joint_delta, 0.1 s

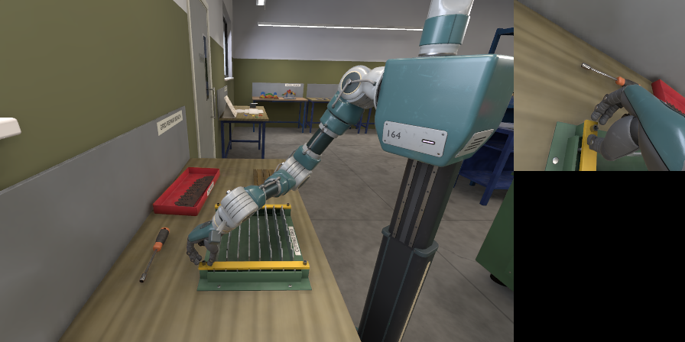R joints 16 26 -28 96 -7 -88 73, 531 -236 59, -1 -2 -100, 67 -74 1, 22, tips 15 28 124, 24 64 125, 6 66 125, -10 40 62, -22 39 56. Torso joints 878. Base. Camera 676 290 553, -48 -79 -38, -86 51 2

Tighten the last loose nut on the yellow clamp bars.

R480604475539639672321499t500501500i500500500m500500500r500500502l501499501 B500500500
